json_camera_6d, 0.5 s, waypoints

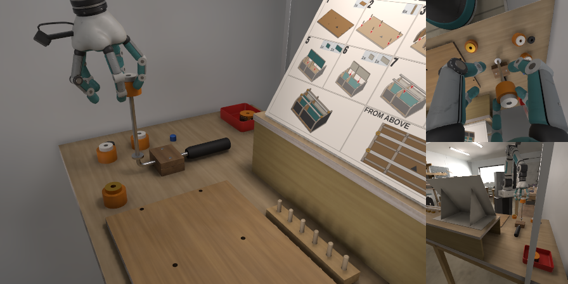R -202 -112 728, 11 82 57, 65 -49 58, 76, tips 0 -46 147, 44 -14 146, 27 37 147, -28 37 146, -44 -14 146. Base. Camera 455, 0 -89 -45
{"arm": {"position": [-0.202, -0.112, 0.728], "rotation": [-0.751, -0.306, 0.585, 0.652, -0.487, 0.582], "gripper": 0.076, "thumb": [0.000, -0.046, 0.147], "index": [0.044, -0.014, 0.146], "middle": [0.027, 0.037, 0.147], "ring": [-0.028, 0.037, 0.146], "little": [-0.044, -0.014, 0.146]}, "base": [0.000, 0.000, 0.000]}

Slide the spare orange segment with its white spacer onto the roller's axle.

{"arm": {"position": [-0.202, -0.110, 0.728], "rotation": [-0.752, -0.305, 0.585, 0.651, -0.485, 0.584], "gripper": 0.062, "thumb": [0.000, -0.046, 0.147], "index": [0.044, -0.014, 0.146], "middle": [0.013, 0.035, 0.144], "ring": [-0.011, 0.035, 0.143], "little": [-0.044, -0.014, 0.147]}, "base": [0.000, 0.000, 0.000]}
